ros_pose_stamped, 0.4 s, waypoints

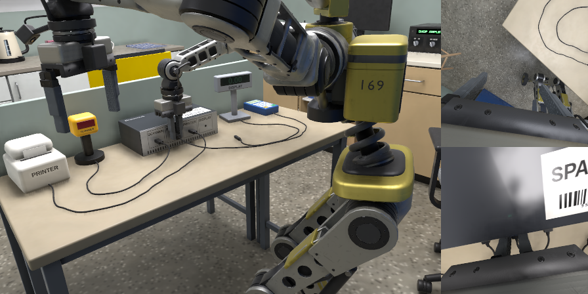R 508 -52 48, 0 1 -100, -45 -89 -1, 15. L 353 441 275, 0 0 -100, 0 -100 0, 110. Base. Camera -106 885 443, 41 -83 -37, -91 -42 -5
right_pose: {position: {x: 0.5084, y: -0.0518, z: 0.0475}, orientation: {x: -0.973, y: 0.230, z: -0.001, w: 0.004}}
right_gripper: {position: 0.0147}
left_pose: {position: {x: 0.3529, y: 0.4412, z: 0.2753}, orientation: {x: 1.000, y: 0.000, z: 0.000, w: 0.000}}
left_gripper: {position: 0.1100}
base: {forward: 0.0000, left: 0.0000, turn_left: 0.000}

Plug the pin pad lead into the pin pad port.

right_pose: {position: {x: 0.5074, y: -0.0521, z: 0.0475}, orientation: {x: -0.973, y: 0.230, z: -0.003, w: 0.000}}
right_gripper: {position: 0.0357}
left_pose: {position: {x: 0.3528, y: 0.4412, z: 0.2754}, orientation: {x: 1.000, y: 0.000, z: 0.000, w: 0.000}}
base: {forward: 0.0001, left: 0.0000, turn_left: 0.000}
